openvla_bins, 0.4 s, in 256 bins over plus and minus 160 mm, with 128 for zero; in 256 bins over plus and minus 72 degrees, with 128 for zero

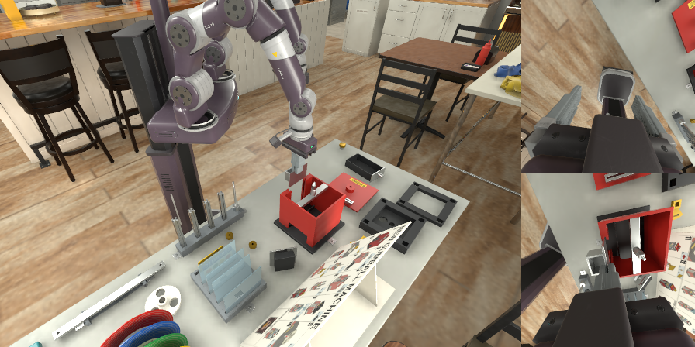R 117 -17 872, 2 76 64, 67 47 -58, 3. L 151 -314 1169, 2 77 64, -8 64 -76, 94. Base. Camera 772, -2 -77 -64

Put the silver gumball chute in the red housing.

128 137 136 128 128 127 0 128 128 128 128 128 128 255 128 128 128
